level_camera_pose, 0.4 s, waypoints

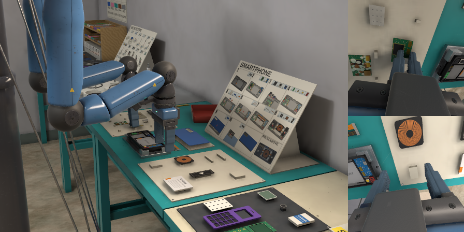R -30 518 1329, 0 100 0, 41 0 -91, 70. L -153 565 1660, 11 97 -20, 40 -23 -89, 11. Base. Camera 585, 0 31 95, 100 0 0
R492630582500600500541500409070 L462641665511597480540477411011 B500500500

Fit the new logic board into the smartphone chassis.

R492630582500600500542500409070 L462635659510597479539477411009
